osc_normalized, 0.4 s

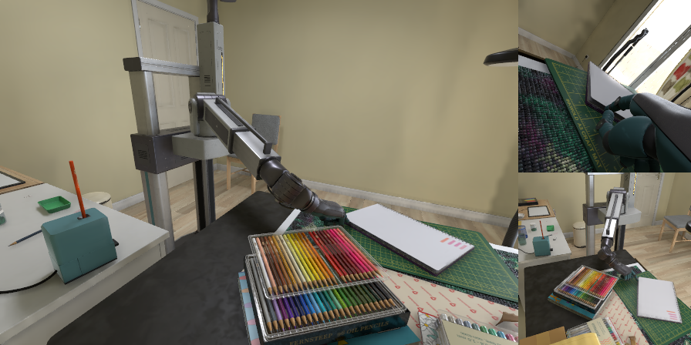R 691 -208 4, 21 18 -96, 73 63 28, 0, tips 33 78 95, 29 110 116, 6 29 74, -8 26 68, -19 28 65. Camera 787 -888 412, -44 84 -32, 88 47 2

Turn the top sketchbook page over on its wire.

[0.016, 0.026, 0.084, 0.073, -0.091, 0.002, 1.00, 0.000, 0.000, 0.000, 0.006, 0.005, -0.003, 0.000, 0.000, 0.000, 0.000, 0.000, 0.000, 0.000, 0.000, 0.000]
